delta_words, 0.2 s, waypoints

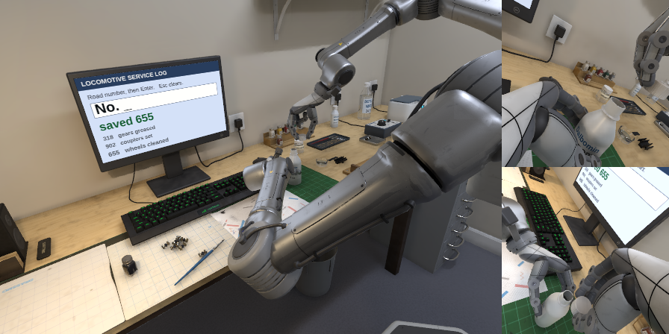R 154 321 886, 0 100 0, -96 0 29, 20, tips 15 31 134, 26 67 136, 6 68 135, -11 46 60. L 119 441 877, 81 42 40, 44 0 -90, 45, tips 13 -19 134, 25 -80 135, 7 -81 135, -11 -78 132. Camera 505, -3 44 90, 100 8 0

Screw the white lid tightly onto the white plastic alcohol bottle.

R right 0 close 15t496512497i499495499m500493497r500499501 L right 0 close 15t503466490i498521495m500513497r500506499
